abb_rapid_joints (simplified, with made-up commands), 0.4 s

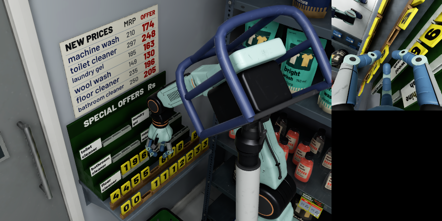R joints -2 13 112 0 46 3, 417 20 973, 0 1 -100, 100 -1 0, 25, tips 0 -21 146, 18 10 147, -18 10 147. Torso joints 257. Base. Camera -254 697 1954, 54 -56 -63, -73 -69 0
MoveAbsJ [-2.4,12.6,112.3,0.3,46.3,2.6], v10, fine, tool0;
g_MoveTo 25.4;
Set_thumb [0.0,-21.0,146.3];
Set_index [17.7,10.2,146.5];
Set_middle [-17.8,10.4,147.0];
Set_torso [256.7];
Set_base [0.0,0.0,0.0];

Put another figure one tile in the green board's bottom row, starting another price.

MoveAbsJ [-0.1,10.0,122.2,0.3,39.3,0.4], v150, fine, tool0;
Set_thumb [0.0,-21.1,146.3];
Set_index [17.9,10.2,146.4];
Set_middle [-17.7,10.3,147.0];
Set_base [0.0,0.1,0.0];
